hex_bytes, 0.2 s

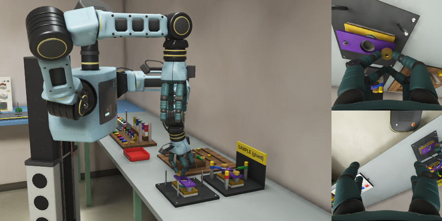R 24 185 892, 0 100 0, 16 0 99, 112, tips 19 -66 131, 19 66 131, -19 66 131, -19 -66 131. L 70 492 1259, 17 98 13, -61 0 79, 17, tips 19 17 129, 19 -17 131, -19 -4 127, -19 5 127. Base. Camera 566, 0 20 98, 100 -1 0

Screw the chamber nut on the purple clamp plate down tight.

8008008008008008000008008008008008008008008008008008008008027FC7FF8167FD867F98800800800800800800800800800800800800800800800
